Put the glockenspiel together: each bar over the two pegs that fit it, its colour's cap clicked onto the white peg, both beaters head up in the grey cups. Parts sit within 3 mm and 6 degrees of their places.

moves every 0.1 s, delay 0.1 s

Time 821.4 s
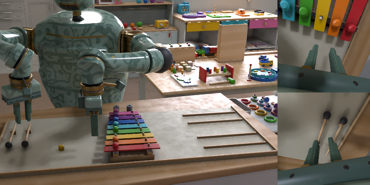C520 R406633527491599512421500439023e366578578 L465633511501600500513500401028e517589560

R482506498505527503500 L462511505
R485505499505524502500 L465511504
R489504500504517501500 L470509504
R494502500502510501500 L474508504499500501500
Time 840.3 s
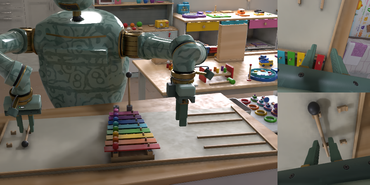C520 R408646534495597525401499483023e365584577 L532622507500600499513499401035e548587576

R500509502
hold
R499501501
R500500501500500500477
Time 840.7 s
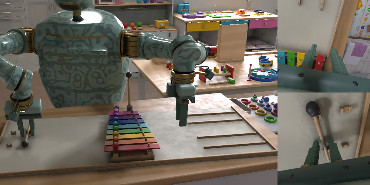C520 R408649535495597525401499483023e364586577 L533622507500600499513499401035e548587576

hold
R500499501
hold
hold
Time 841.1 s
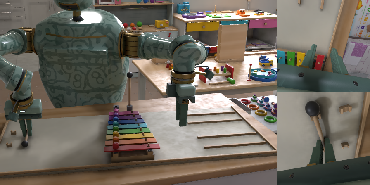C520 R407649535495597525401499483007e364586577 L533622507500600499513499401035e548587576

hold
R500492501
R502485502499499500500
R509481506494495499500e491492503
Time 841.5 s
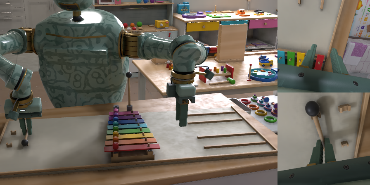C520 R407647535495597525401499483007e364586577 L533622507500600499513499401035e548587576

R516480511489490497500
R522483515485487495500
R526485518483485494500
R528486519483485493500
